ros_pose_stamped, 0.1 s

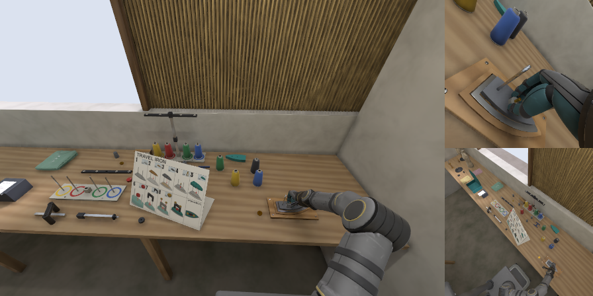R 569 -166 828, 3 1 -100, 100 -1 3, 12, tips 12 25 104, 17 50 106, 2 50 105. Base. Camera 27 162 1574, 80 3 -59, 4 -100 0
pose: {position: {x: 0.5693, y: -0.1658, z: 0.8277}, orientation: {x: 0.710, y: 0.704, z: 0.014, w: 0.006}}
gripper: {position: 0.0122}
thumb: {thumb_x: 0.0116, thumb_y: 0.0251, thumb_z: 0.1043}
index: {index_x: 0.0173, index_y: 0.0500, index_z: 0.1060}
middle: {middle_x: 0.0024, middle_y: 0.0498, middle_z: 0.1051}
base: {forward: 0.0000, left: 0.0000, turn_left: 0.000}

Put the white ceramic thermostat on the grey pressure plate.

pose: {position: {x: 0.5692, y: -0.1658, z: 0.8275}, orientation: {x: 0.710, y: 0.704, z: 0.014, w: 0.006}}
gripper: {position: 0.0153}
thumb: {thumb_x: 0.0116, thumb_y: 0.0233, thumb_z: 0.1043}
index: {index_x: 0.0172, index_y: 0.0520, index_z: 0.1059}
middle: {middle_x: 0.0024, middle_y: 0.0523, middle_z: 0.1050}
